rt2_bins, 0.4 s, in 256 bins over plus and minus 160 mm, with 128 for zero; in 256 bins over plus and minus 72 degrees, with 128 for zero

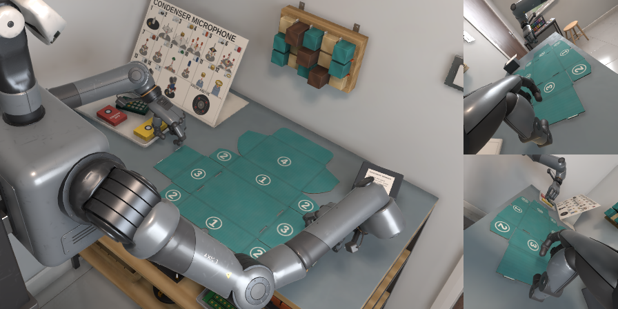R 556 -365 57, 1 13 -99, 13 98 13, 21, tips 17 19 110, 26 71 108, 6 44 74, -13 40 65. L 529 162 60, 2 -11 -99, -26 96 -12, 21, tips 17 -19 110, 26 -71 108, 6 -44 74, -13 -40 66. Camera -245 -700 1059, 58 47 -67, 67 -74 7

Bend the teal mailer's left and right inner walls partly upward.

0 130 124 126 128 128 132 188 128 125 128 128 131 129 128 128 130 128 128 130 127 128 125 128 127 124 188 128 131 128 128 125 129 128 128 128 128 128 130
